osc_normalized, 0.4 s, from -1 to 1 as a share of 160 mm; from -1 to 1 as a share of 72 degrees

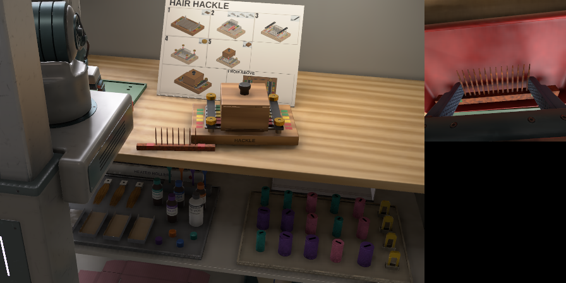R 448 102 33, 25 0 -97, -1 100 0, 101. Base. Camera -883 -466 716, 86 13 -49, 16 -99 2

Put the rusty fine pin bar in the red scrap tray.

[0.000, 0.003, -0.084, 0.000, 0.000, 0.000, -0.66, 0.000, 0.000, 0.000]
